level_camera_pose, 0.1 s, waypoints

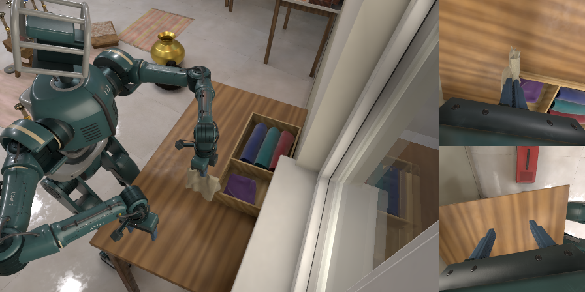R -190 953 433, -1 100 0, -95 -1 31, 72. L -1 900 644, 0 100 0, 39 0 92, 3. Base. Camera 1102, 5 76 65, 100 -6 0
R452738358499600500405499531072 L500725411500600500539500592003 B500500500

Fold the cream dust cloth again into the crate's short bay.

R452738359500600499405500531072 B528498499
